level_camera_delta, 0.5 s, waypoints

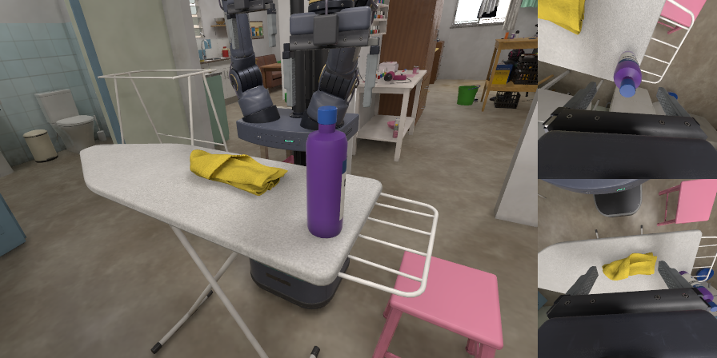R -43 12 829, 0 100 0, 84 0 -54, 110. L 88 95 456, -2 100 -6, 94 0 -34, 110. Camera 1228, -3 46 89, 100 7 0

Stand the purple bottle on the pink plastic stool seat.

R500500500500500500500 L499575496500500500489
